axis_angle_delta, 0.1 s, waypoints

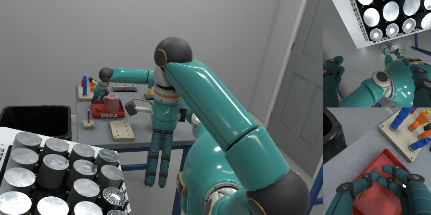R 617 -642 931, 29 -48 -83, -43 -84 33, 0, tips 0 -5 144, 12 18 146, -12 6 144. L 262 264 1244, 0 0 -100, 0 -100 0, 126, tips 0 75 145, 12 -74 147, -12 -74 147. Base. Camera 276 811 1630, -1 -90 -43, -99 -5 12

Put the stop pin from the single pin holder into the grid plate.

right position: -0.7 1.0 -1.6; rotation: 0.65 0.15 -0.74 0.1; gripper: 0.3; thumb: 0.0 -0.4 0.1; index: 0.0 0.0 -0.1; middle: 0.0 -0.1 -0.1
left position: 0.0 0.0 0.0; rotation: -0.62 -0.12 0.77 0.1
base: 0.0 -0.1 0.0
